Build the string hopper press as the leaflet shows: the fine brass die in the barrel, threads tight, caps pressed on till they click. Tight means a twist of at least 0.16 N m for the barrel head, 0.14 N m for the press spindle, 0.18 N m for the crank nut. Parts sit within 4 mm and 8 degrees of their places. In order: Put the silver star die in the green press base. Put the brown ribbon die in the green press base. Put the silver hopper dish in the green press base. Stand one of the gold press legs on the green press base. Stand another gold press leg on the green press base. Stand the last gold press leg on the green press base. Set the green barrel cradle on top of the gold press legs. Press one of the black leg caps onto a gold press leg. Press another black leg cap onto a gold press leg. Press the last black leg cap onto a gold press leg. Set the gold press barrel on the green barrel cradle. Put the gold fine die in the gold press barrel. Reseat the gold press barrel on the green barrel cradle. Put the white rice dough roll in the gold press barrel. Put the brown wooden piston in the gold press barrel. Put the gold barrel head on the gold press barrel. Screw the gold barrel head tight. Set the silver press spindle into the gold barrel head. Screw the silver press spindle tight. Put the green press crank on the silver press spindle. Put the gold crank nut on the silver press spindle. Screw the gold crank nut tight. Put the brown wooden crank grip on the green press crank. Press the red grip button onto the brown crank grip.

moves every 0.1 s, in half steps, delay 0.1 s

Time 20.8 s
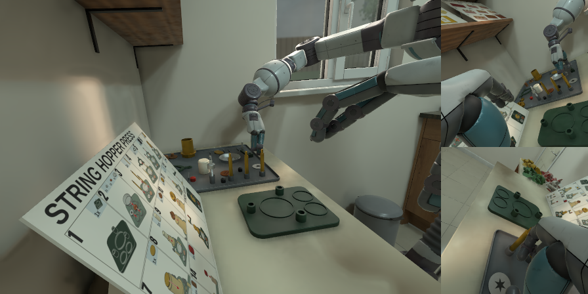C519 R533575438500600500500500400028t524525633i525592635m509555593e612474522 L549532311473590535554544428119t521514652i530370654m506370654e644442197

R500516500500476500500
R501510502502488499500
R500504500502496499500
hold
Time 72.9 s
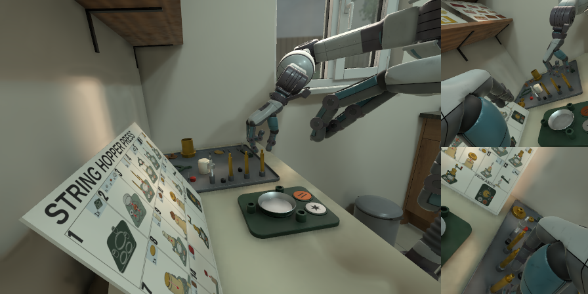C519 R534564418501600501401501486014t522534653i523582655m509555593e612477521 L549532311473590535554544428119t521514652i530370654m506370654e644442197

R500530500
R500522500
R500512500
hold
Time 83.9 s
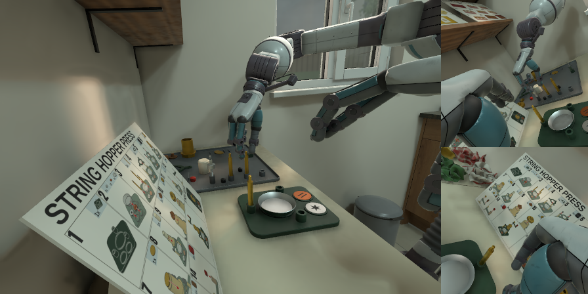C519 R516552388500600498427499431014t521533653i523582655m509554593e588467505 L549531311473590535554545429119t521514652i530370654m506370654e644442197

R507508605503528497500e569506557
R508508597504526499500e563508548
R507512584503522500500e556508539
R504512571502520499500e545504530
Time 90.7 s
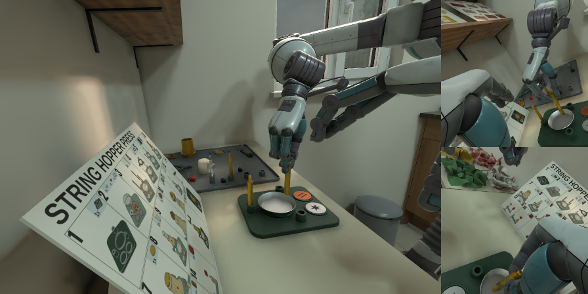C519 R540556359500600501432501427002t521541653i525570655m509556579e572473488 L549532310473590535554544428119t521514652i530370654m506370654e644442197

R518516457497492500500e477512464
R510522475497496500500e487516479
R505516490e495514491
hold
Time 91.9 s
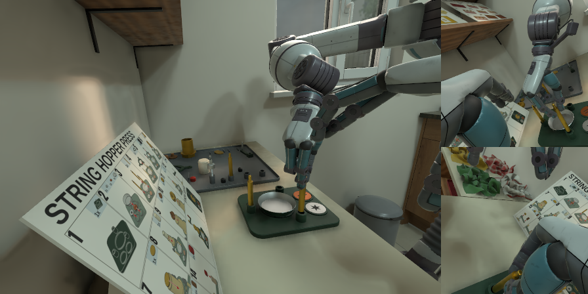C519 R544560351500600500436500423002t521541653i525570655m509556579e569476483 L549532311473590535554544428119t521514652i530370654m506370654e644442197

R500504500
R500506500t502510497
R500506500
R500506500
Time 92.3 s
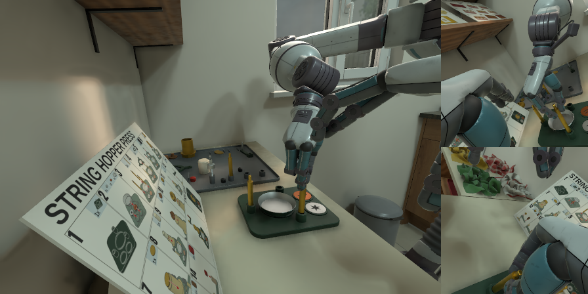C519 R544561351500600500436500423002t522541653i524570655m509556579e569477483 L549532311473590535554544428119t521514652i530370654m506370654e644442197

R500506500
R500508500502500499500
R499508498
R499510498502500499500
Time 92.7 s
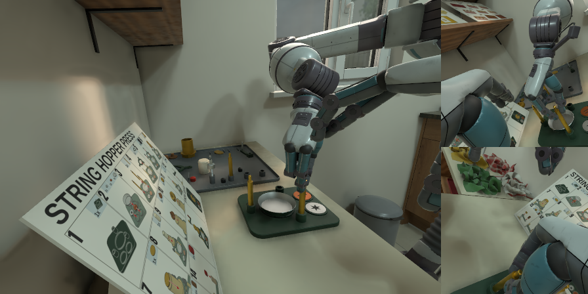C519 R543563351501600501436501423001t522541653i524570655m509556579e568478482 L549531311473590535554544428119t521514652i530370654m506370654e644442197

R499510498502500499500
R499510498502500499500
R499510498502500499500
R497510500502500496500
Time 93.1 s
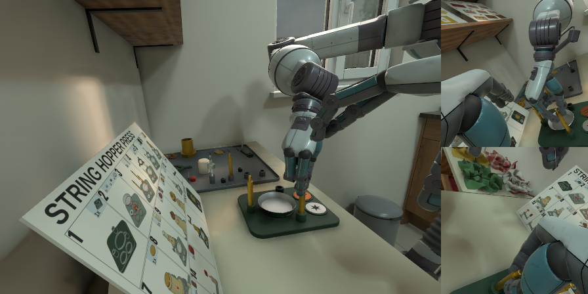C519 R543565350502600502436502423001t522541653i524570655m509556579e568479481 L549532311473590535554544428119t521514652i530370654m506370654e644442197

R497510500
hold
hold
R500500500
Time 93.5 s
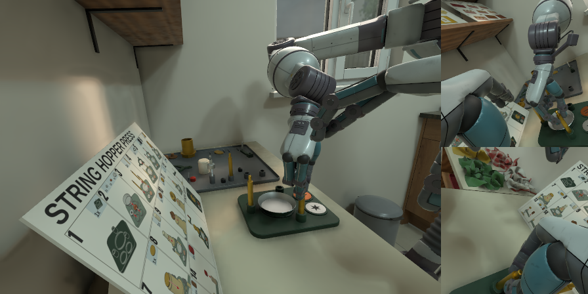C519 R543567350503600503436504423001t522541653i524570655m509556579e568479480 L549532311473590535554544428119t521514652i530370654m506370654e644442197

hold
Rt501507498i501493498
Rt500502499i500498499
Rt500499500i500501500
hold
Rt500499500i500501500
Ri500501500
Rt500497500i499503500
Rt500493500i499509499m500499503
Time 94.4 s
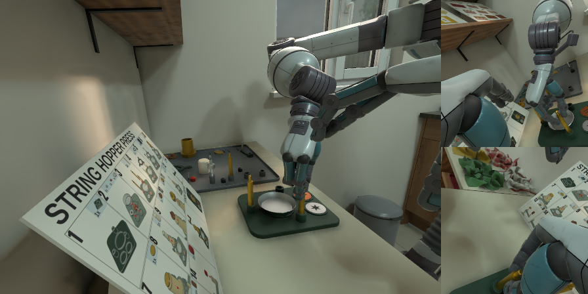C519 R543567350503600503436504423005t521538653i524573655m509556579e568479480 L549532311473590535554544429119t521514652i530370654m506370654e644442197

Rt500493500i499510499m500498505
Rt500496500i499508500m500497507
Rm500500508
Rt500501500
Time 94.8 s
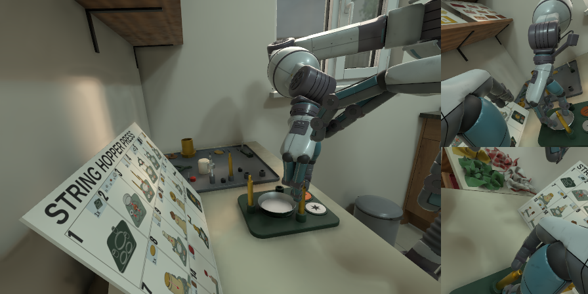C519 R543567350503600503436504423015t521532653i523583655m509553586e568479480 L549532311473590535554544428119t521514652i530370654m506370654e644442197

Rm500501505
Ri500499500
R500496500m500500503
R500484500
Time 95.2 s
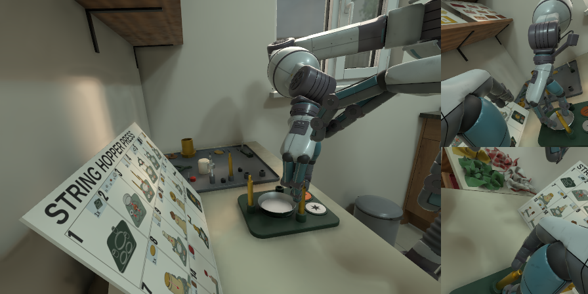C519 R543567350503600503436504423015t521533653i523583655m509554591e567479480 L549532311473590535554544428119t521514652i530370654m506370654e644442197

R500470500
R498452501e501464504
R497442508500502500500e505456509
R479444534500508500500e519458528
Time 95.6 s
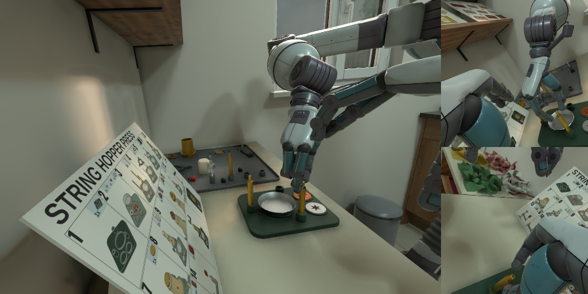C519 R542557351503600502436504424015t521533653i523582655m509554592e568473482 L549531311473590535554544428119t521514652i530370654m506370654e644442197

R462458563500512500500e535470549
R448472586500514500500e546480561
R441486594498516501500e550488563
R441498597498516501500e550494557
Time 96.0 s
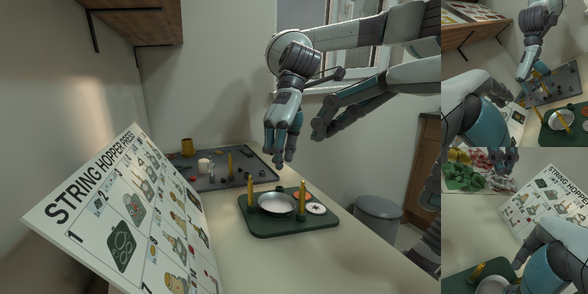C519 R533551366502600502428503430015t521533653i523582655m509554592e577468493 L549532311473590535554544429119t521514652i530370654m506370654e644442197

R440502595501516502500
R440502592501516502500
R441504594501516502500
R441504594500516503500e543498540
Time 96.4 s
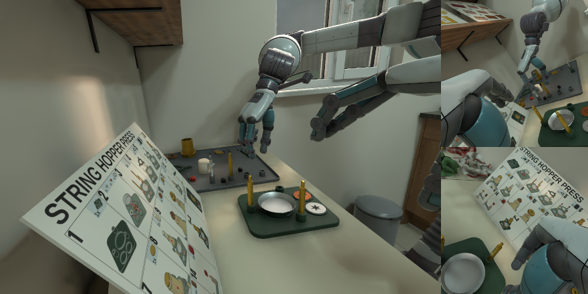C519 R520552386502600501421502439015t521533653i523582655m509554592e587468504 L549532310473590535554545429119t521514652i530370654m506370654e644442197

R441504594500516503500e537496534
R445504588500514503500e532498528
R452506579500512500500e528502523
R459506565500512500500e523502517
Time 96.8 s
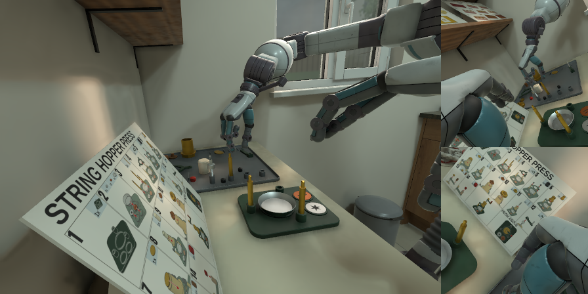C519 R509553404501600501415501447015t521533653i523582655m509554592e594468510 L549532311473590535554544429119t521514652i530370654m506370654e644442197

R465512554501510502500e515504511
R476522537501508502500
R487524522
R494514508
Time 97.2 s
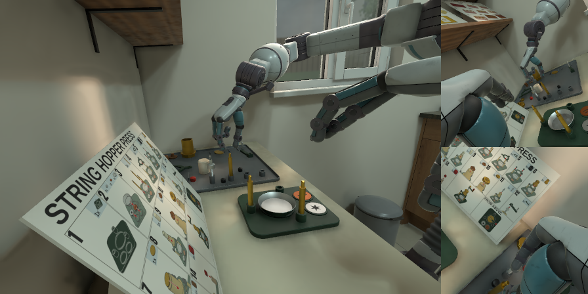C519 R503556413501600501412501452015t521533653i523582655m509554592e596469511 L549532311473590535554544429119t521514652i530370654m506370654e644442197

hold
hold
hold
hold
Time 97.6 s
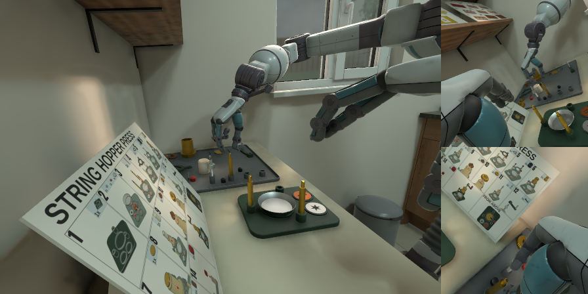C519 R503557413501600501412501452015t521533653i523582655m509554592e596470511 L549531311473590535554544429119t521514652i530370654m506370654e644442197

R503514500
R506530500498502501500
R506544500
R501546502
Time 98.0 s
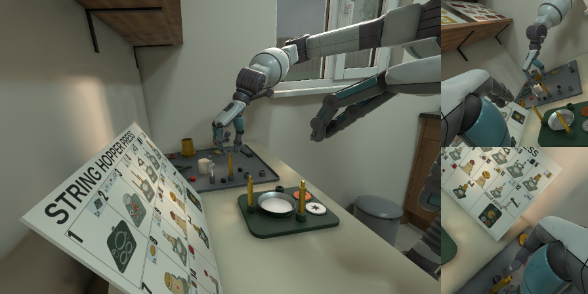C519 R504562413500600500412500453015t521533653i523582655m509554592e596473511 L549532311473590535554544428119t521514652i530370654m506370654e644442197

R500540500e492512494
R500530500
R499514498
hold
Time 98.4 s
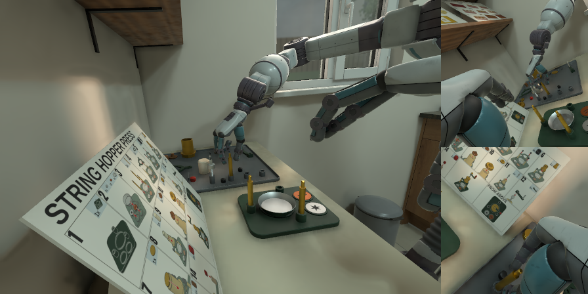C519 R504569413500600500412500453015t521533653i523582655m509554592e595475510 L549532311473590535554544429119t521514652i530370654m506370654e644442197

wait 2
Ri500498500
Rt500504500i500495500
hold
Ri501495500
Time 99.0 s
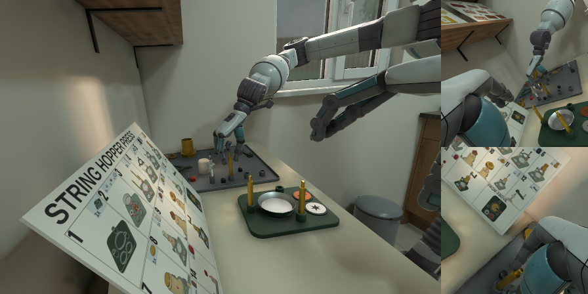C519 R504569413500600500412500453011t521535653i523579655m509554592e595475510 L549532311473590535554544428119t521514652i530370654m506370654e644442197

Rt500503500i501495500
Rt500503500i501495500
Rt500503500i500495500
Rt500503500i500495500
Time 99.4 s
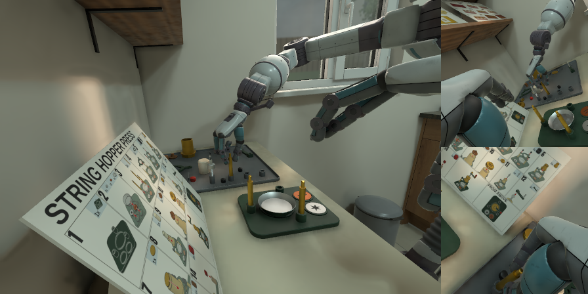C519 R504569413500600500412500453005t522539653i524574655m509554593e595475510 L549532311473590535554544428119t521514652i530370654m506370654e644442197

Rt500503500i501495500
Rt500501500i500498499
Rt500504499i501495498m500500499
Rt501508498i501492497m500499496
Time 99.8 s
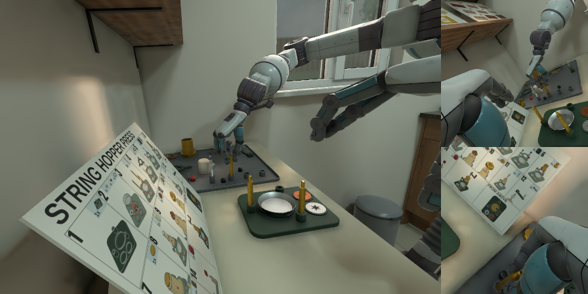C519 R504569413500600500412500453003t521539653i524571655m509554593e595475510 L549532311473590535554544428119t521514652i530370654m506370654e644442197

Rt501509497i502491497
Ri502491497m500500496
Rt501509498m500500496
Rm500500496
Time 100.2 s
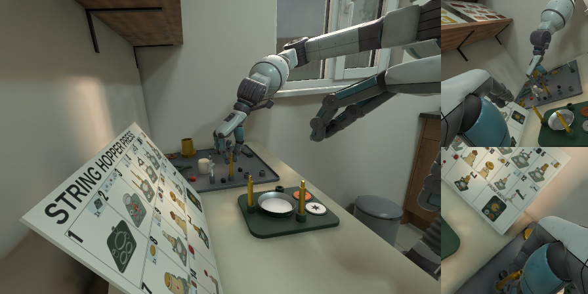C519 R504569413500600500412500453001t522541653i525570655m509554588e595475510 L549532311473590535554544429119t521514652i530370654m506370654e644442197

Rm500500496
R501498502
R500490500m500500496
R500478500
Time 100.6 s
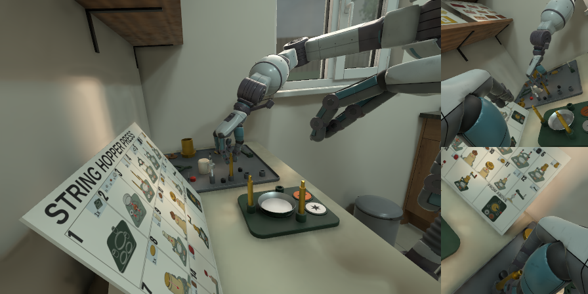C519 R504569413500600500412500453001t522541653i525570655m509554584e595475511 L549532311473590535554544428119t521514652i530370654m506370654e644442197

R505462496500498500500
R514456488500496500500m500501498
R532460469500492500500
R551474452500488497500e499486498
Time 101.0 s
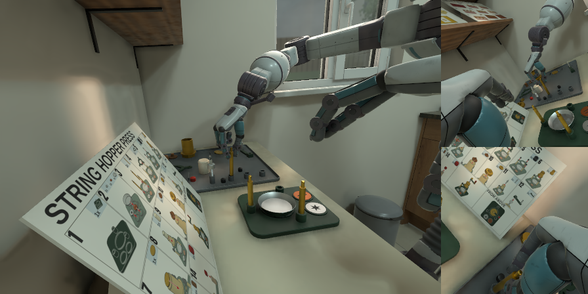C519 R506561412500600500413500451001t522541653i525570655m509554580e596472512 L549531311473590535554544428119t521514652i530370654m506370654e644442197

R566484439500486497500m500501499e495488497
R571488432500484500500e492494494
R575492431500484500500e491502492
R572490434499484498500e488500489
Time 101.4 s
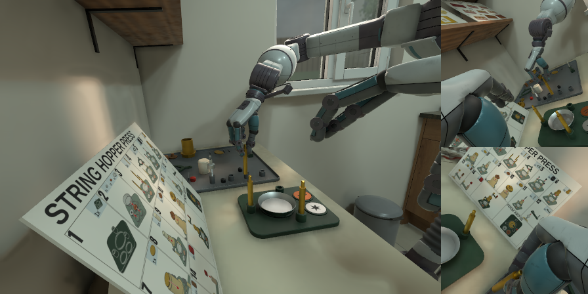C519 R520558399500600501418500442001t522541653i525570655m509555579e595471511 L549532311473590535554544429119t521514652i530370654m506370654e644442197

R566492439500486497500e484500488
R562496446500488497500e482502486
R551498452499488498500e484502488
R542504460500490500500
